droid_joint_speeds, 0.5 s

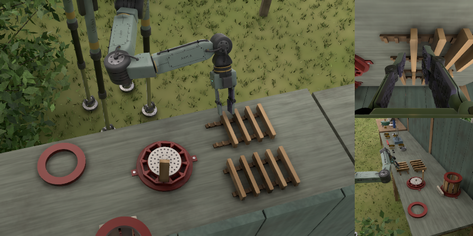R joints 44 91 -78 113 63 -98 83, 790 47 874, 50 -18 -84, 34 94 0, 30. Torso joints 576. Base. Camera 1361 -658 2058, -44 37 -82, 59 81 5

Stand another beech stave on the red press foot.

[0.02, -0.10, -0.11, 0.05, -0.13, 0.05, 0.04, 0.75, 0.000, 0.000, 0.000, 0.000]
